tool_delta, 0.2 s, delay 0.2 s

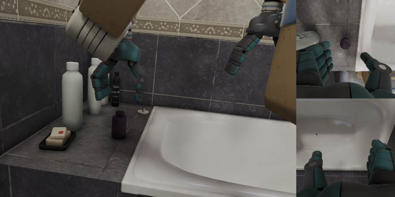R 379 78 793, 0 100 0, -99 0 14, 156, tips 0 -96 181, 43 93 184, 14 93 184, -14 93 184, -43 93 184. L -80 200 805, 1 100 -2, 99 -1 -14, 98, tips 0 64 181, 43 -59 184, 14 -59 184, -14 -59 184, -43 -59 184. Camera 373, 2 26 97, 100 -8 0

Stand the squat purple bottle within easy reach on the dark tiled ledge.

R500500500500500500500 L510502513501502500493t500498500i500503500m500503500r500503500l500503500
